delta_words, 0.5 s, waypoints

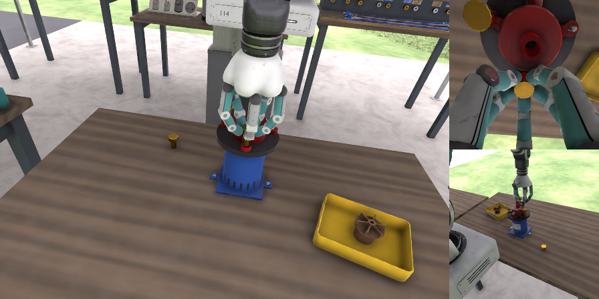R 65 281 443, 1 100 8, 55 6 -83, 20, tips 0 -19 147, 18 -6 147, 11 14 146, -10 15 146, -17 -6 146. Base. Camera 475, 4 60 80, 100 -7 0

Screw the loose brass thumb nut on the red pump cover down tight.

R up 1 away 1 tipaway 1 cw 60 tipleft 5 close 15t500516491i478508486m486485488r511482488l520506488 B500500500
